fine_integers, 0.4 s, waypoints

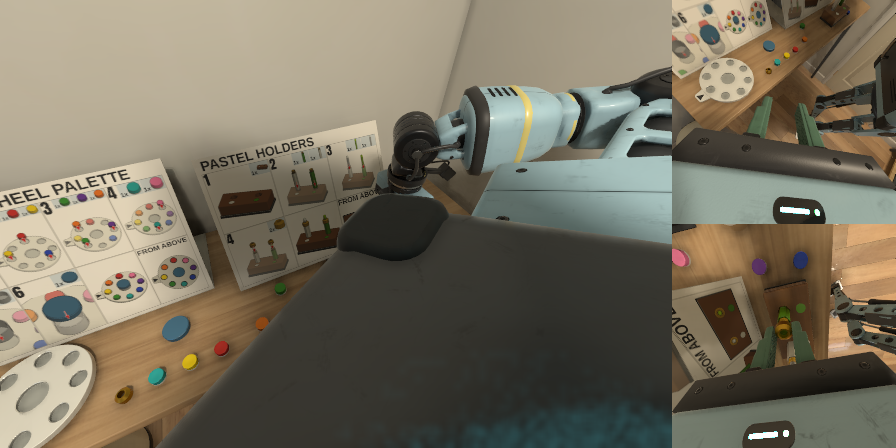R 247 -461 128, 1 0 -100, -90 44 -1, 23. L 412 296 249, 7 -77 -63, -99 -10 2, 34. Base. Head -54 46. Camera 120 -66 548, 41 -57 -72, -81 -58 0
24719,-46124,12841,-16630,26615,-91,2265,41208,29625,24859,17977,-16031,8297,3363,0,0,0,-9497,7998

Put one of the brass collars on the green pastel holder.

24577,-46296,12154,-16272,26051,308,0,41203,29603,24844,17969,-16082,8391,3363,-7,5,1,-9488,7997
